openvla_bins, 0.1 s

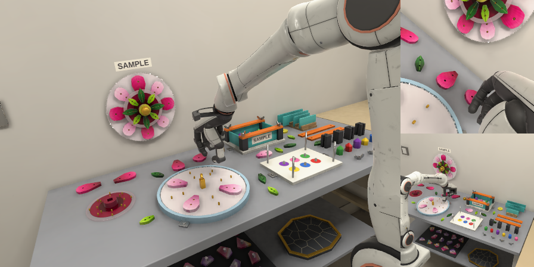R 36 90 854, 13 93 33, -49 -24 84, 28, tips 23 32 154, 24 101 157, 9 62 106, -14 57 94, -31 56 84. Base. Camera 426, -11 -93 -34

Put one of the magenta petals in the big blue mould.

124 126 139 125 114 124 52 128 128 128 128 128 128 128 128 128 128 128 128 128 128 128 128 128 128
